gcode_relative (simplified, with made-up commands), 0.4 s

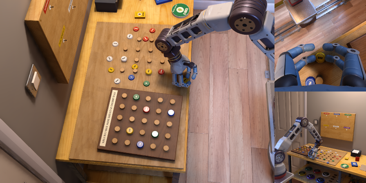R 757 -75 20, -44 25 -86, 50 87 0, 18, tips 18 -20 129, 18 13 128, -18 20 131, -18 -20 131. Base. Camera 821 720 1370, 11 -47 -88, -99 -11 -6

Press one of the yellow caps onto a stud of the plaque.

G91 G1 X6.9 Y5.8 Z27.5 A0.0 B0.0 C0.0 S4.9
M100 (thumb) 0.0 1.8 -1.1
M100 (index) 0.0 -1.8 -0.8
M100 (middle) 0.0 -3.0 -2.0
M100 (ring) 0.0 3.0 -2.0
